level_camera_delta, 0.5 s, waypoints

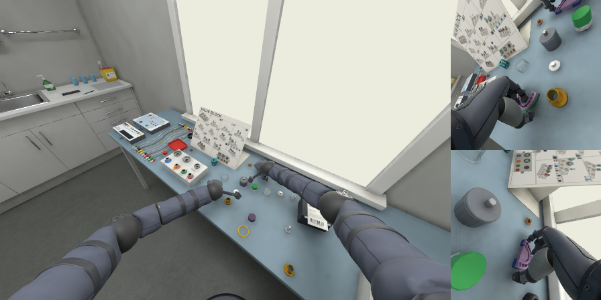R 225 706 602, 37 91 16, -39 0 92, 50, tips 15 2 125, 15 91 126, 6 43 74, -9 40 66, -22 39 59. L -51 704 454, -17 99 2, -12 0 -99, 13, tips 15 -27 124, 15 -66 125, 6 -43 74, -10 -40 66, -21 -39 60. Base. Camera 722, 0 65 76, 100 0 0

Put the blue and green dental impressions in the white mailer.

R500500500500500500492t500504500i500494500m500500500r500500500l500500500 L500500500500500500491t500494500i500508500m500500500r500500499l500500500 B500500500
